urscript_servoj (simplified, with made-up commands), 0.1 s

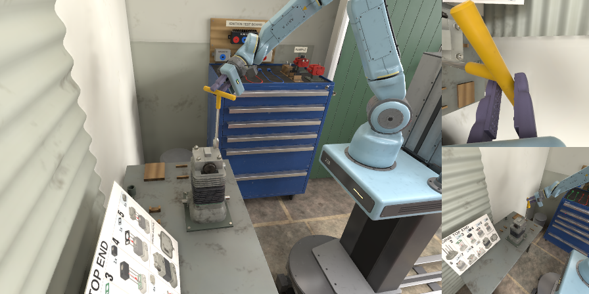R joints 34 24 12 112 73 48 -45, 609 -96 438, 72 46 -52, 46 25 85, 15. Torso joints 574. Camera 746 663 691, -18 -84 -51, -98 18 5
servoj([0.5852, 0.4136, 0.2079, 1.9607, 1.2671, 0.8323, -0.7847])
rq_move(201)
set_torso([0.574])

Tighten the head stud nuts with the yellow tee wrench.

servoj([0.6031, 0.4441, 0.2160, 1.9061, 1.1204, 0.9288, -0.7534])
rq_move(255)
